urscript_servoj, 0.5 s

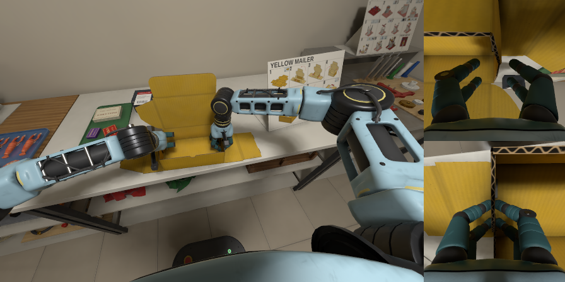R joints 94 33 -104 94 93 -78 -28, 488 -118 22, 0 0 -100, 4 100 0, 0, tips 19 -8 130, 19 6 130, -19 8 130, -19 -6 131. L joints 72 46 -82 124 37 -82 -14, 514 118 73, 65 -3 -76, 4 100 0, 47, tips 19 32 131, 19 -31 131, -19 -32 131, -19 32 131. Torso joints 607. Base. Head -10 50. Camera 129 -14 503, 63 -12 -77, -18 -98 0
servoj([1.6456, 0.5727, -1.8234, 1.6400, 1.6189, -1.3595, -0.4813]) # right
rq_move(255) # right
set_thumb([0.019, -0.008, 0.130]) # right
set_index([0.019, 0.006, 0.130]) # right
set_middle([-0.019, 0.008, 0.130]) # right
set_ring([-0.019, -0.006, 0.131]) # right
servoj([1.2563, 0.8051, -1.4356, 2.1675, 0.6456, -1.4274, -0.2358]) # left
rq_move(148) # left
set_thumb([0.019, 0.032, 0.131]) # left
set_index([0.019, -0.031, 0.131]) # left
set_middle([-0.019, -0.032, 0.131]) # left
set_ring([-0.019, 0.032, 0.131]) # left
set_torso([0.607])
set_base([0.000, 0.000, 0.0000])
set_head([-0.1817, 0.8785])

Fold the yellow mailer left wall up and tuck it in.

servoj([1.6380, 0.5694, -1.8261, 1.6353, 1.6135, -1.3530, -0.4815]) # right
set_thumb([0.019, -0.001, 0.127]) # right
set_index([0.019, -0.006, 0.124]) # right
set_middle([-0.019, -0.006, 0.123]) # right
set_ring([-0.019, 0.008, 0.124]) # right
servoj([1.3546, 0.8855, -1.2047, 1.9861, 1.2908, -1.5197, -0.5638]) # left
rq_move(147) # left
set_thumb([0.019, 0.032, 0.130]) # left
set_index([0.019, -0.032, 0.131]) # left
set_ring([-0.019, 0.032, 0.130]) # left
set_base([0.000, 0.000, -0.0001])
